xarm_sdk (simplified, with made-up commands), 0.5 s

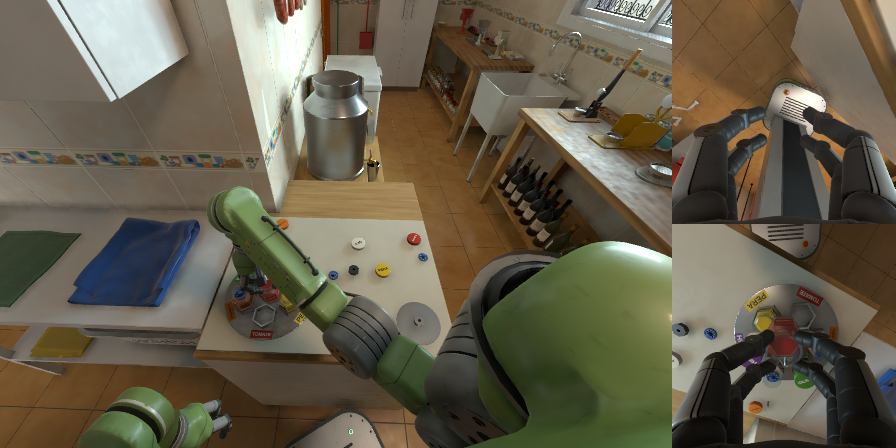R 478 -23 191, 0 -1 -100, 3 100 -1, 20, tips 20 -17 145, 18 19 145, -18 17 145, -18 -17 145. L 244 189 98, 0 0 -100, 36 -93 0, 40, tips 18 28 147, 18 -28 146, -18 -28 146, -18 28 147. Base. Camera 103 -35 765, 61 -30 -74, -45 -89 0
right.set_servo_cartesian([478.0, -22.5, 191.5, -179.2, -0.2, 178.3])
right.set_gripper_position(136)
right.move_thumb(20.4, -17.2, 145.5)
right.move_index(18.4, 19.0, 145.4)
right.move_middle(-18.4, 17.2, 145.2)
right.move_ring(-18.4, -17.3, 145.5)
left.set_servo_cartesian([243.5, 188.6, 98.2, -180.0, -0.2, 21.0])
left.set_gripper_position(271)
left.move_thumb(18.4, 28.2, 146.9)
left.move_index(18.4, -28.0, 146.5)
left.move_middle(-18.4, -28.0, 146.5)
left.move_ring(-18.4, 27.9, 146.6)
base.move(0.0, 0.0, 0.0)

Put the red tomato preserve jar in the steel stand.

right.set_servo_cartesian([474.5, 16.6, 123.8, -180.0, 0.1, 179.7])
right.set_gripper_position(38)
right.move_thumb(17.4, 5.8, 134.5)
right.move_index(19.4, -13.0, 128.5)
right.move_middle(-17.4, -14.7, 127.3)
right.move_ring(-17.4, 14.7, 128.5)
left.set_servo_cartesian([243.4, 188.7, 98.2, -180.0, -0.2, 21.0])
left.set_gripper_position(268)
left.move_index(18.4, -27.6, 146.7)
left.move_middle(-18.4, -27.6, 146.7)
left.move_ring(-18.4, 28.2, 146.7)
base.move(-0.1, -0.1, 0.0)
